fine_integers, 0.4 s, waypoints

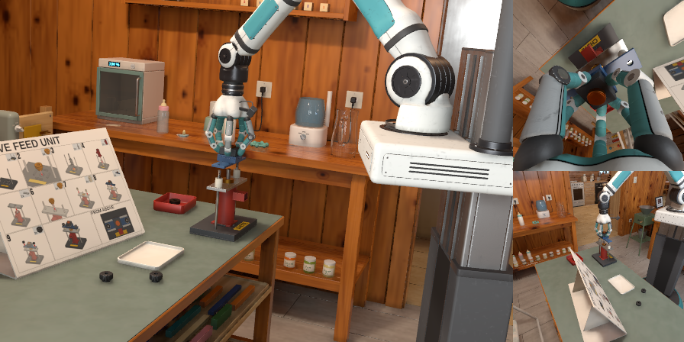R 492 -325 230, -1 1 -100, 97 -26 -1, 41, tips 0 -33 147, 28 -8 146, 10 24 144, -11 24 144, -27 -8 146. Camera 313 1421 565, 6 -97 -22, -99 -7 8
49152,-32510,22953,-24818,-19089,51,4082,0,-3265,14656,2806,-815,14599,963,2439,14374,-1067,2410,14407,-2750,-790,14634

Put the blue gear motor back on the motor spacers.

49153,-32510,22153,-24830,-19213,-5,2601,0,353,12317,-1591,189,10899,266,-859,12372,-244,-880,12497,1754,-77,10834
